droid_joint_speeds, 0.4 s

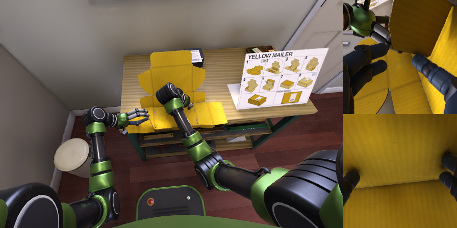R joints -24 15 94 -43 -108 -74, 570 -88 21, 28 4 -96, -1 100 3, 100, tips 0 -59 145, 12 57 147, -12 57 147. L joints 10 1 103 39 -99 -79, 506 90 70, 23 -95 -19, -4 19 -98, 30, tips 0 24 146, 12 -23 146, -12 -23 146. Torso joints 529. Base. Head -5 59. Camera 97 -5 759, 51 -5 -86, -9 -100 0

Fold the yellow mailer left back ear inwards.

[0.00, 0.00, 0.01, 0.00, 0.00, 0.00, 0.33, 0.000, 0.000, 0.000, 0.000, 0.003, -0.001, 0.000, 0.000, 0.000, 0.04, 0.73, -0.91, -0.15, -0.01, -0.32, 0.76, 0.000, 0.000, -0.003, 0.000, 0.000, 0.000, 0.000, 0.000, 0.000, 0.000, 0.000, 0.000, 0.000, 0.00, 0.00]
